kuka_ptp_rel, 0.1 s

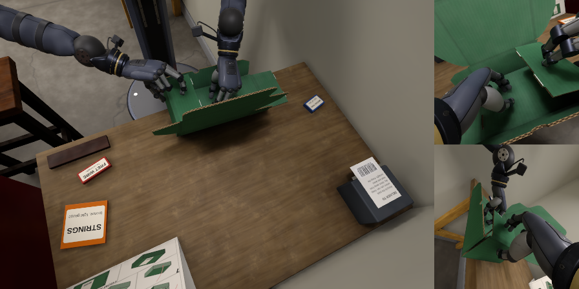R joints 22 48 -66 108 13 -5 7, 445 -56 83, 50 33 -80, 24 84 50, 55, tips 15 13 124, 23 86 125, 7 81 125, -10 40 64, -21 39 58. L joints 0 16 -27 102 12 -50 34, 467 67 20, 4 -37 -93, -100 4 -6, 20, tips 15 -29 125, 23 -64 126, 7 -65 125, -10 -40 66, -21 -39 60. Torso joints 803. Base. Camera 844 -112 631, -35 19 -92, 39 92 5

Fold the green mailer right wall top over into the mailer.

R: PTP_REL {A1 8.61, A2 -0.11, A3 -8.80, A4 -0.90, A5 4.19, A6 -0.08, A7 -0.41}
R: GRIP(45.5)
R: SET_thumb({thumb_x -0.1, thumb_y 4.9, thumb_z -0.9})
R: SET_index({index_x 0.0, index_y -1.8, index_z -0.5})
R: SET_middle({middle_x 0.0, middle_y -2.1, middle_z -0.8})
R: SET_ring({ring_x 0.0, ring_y 0.5, ring_z -1.4})
L: PTP_REL {A1 0.10, A2 0.03, A3 0.01, A4 -0.12, A5 0.14, A6 0.02, A7 -0.04}
L: GRIP(26.2)
